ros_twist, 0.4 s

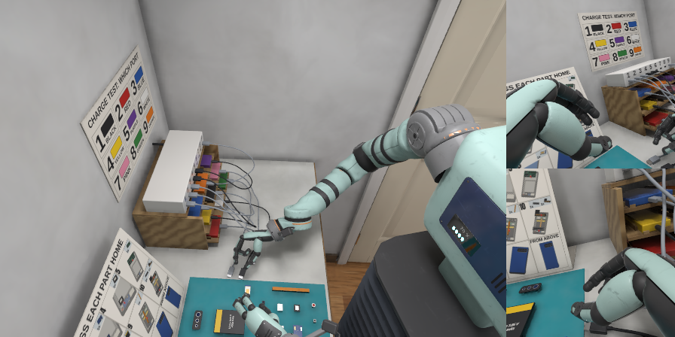R 453 -237 68, 52 67 -53, 79 -61 0, 9, tips 13 24 104, 13 55 105, 6 37 62. L 453 -66 208, 3 -72 -69, -78 42 -47, 26, tips 13 -20 104, 18 -58 105, 4 -58 105. Base. Camera 509 192 875, -14 -69 -71, -98 19 0

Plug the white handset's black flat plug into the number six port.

right_twist: {linear: {x: -0.017, y: -0.024, z: -0.086}, angular: {x: 0.00, y: 0.00, z: 0.07}}
right_gripper: {position: 0.009}
right_thumb: {thumb_x: 0.000, thumb_y: 0.000, thumb_z: 0.000}
right_index: {index_x: 0.000, index_y: 0.000, index_z: 0.000}
right_middle: {middle_x: 0.000, middle_y: 0.000, middle_z: 0.000}
left_twist: {linear: {x: 0.000, y: -0.001, z: 0.000}, angular: {x: 0.00, y: 0.00, z: 0.00}}
left_gripper: {position: 0.026}
left_thumb: {thumb_x: 0.000, thumb_y: 0.000, thumb_z: 0.000}
left_index: {index_x: 0.000, index_y: 0.000, index_z: 0.000}
left_middle: {middle_x: 0.000, middle_y: 0.000, middle_z: 0.000}
cmd_vel: {linear: {x: 0.000, y: 0.000}, angular: {z: 0.000}}
